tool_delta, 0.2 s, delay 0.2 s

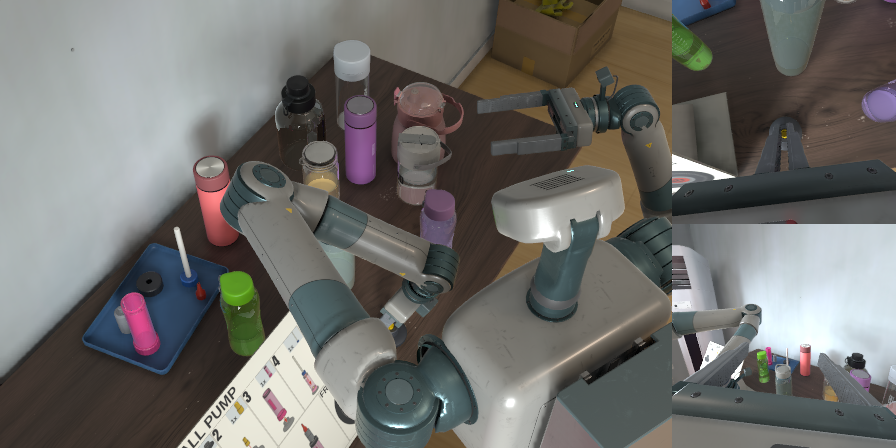R 248 1078 1141, -100 7 -7, -5 19 98, 128. L 66 1440 978, -30 93 24, 62 0 78, 11. Base. Camera 2245, -2 76 65, 100 3 0

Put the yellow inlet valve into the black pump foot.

R500500501500500500500 L498499508500500500489
